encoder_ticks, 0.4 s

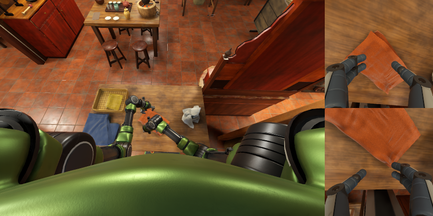R joints -51 -6 93 26 -67 125, 290 85 908, 3 -13 -99, 18 -98 13, 57, tips 0 -37 146, 12 36 146, -12 36 146. L joints -1 -1 86 46 -78 94, 468 126 908, 3 -9 -100, 18 -98 10, 56, tips 0 37 145, 12 -36 147, -12 -36 147. Torso joints 827. Base. Head 0 66. Camera 93 1 1810, 41 0 -91, 0 -100 0
1468,1984,3105,2344,1287,3465,57,0,-37,146,12,36,146,-12,36,146,2039,2035,3023,2567,1164,3114,56,0,37,145,12,-36,147,-12,-36,147,827,0,0,2048,2048,2797

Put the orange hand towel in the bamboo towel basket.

1471,1995,3064,2298,1418,3629,56,0,-37,146,12,37,146,-12,37,147,1980,2090,2938,2548,1095,3003,56,0,38,146,12,-37,147,-12,-37,147,827,0,0,2048,2049,2797
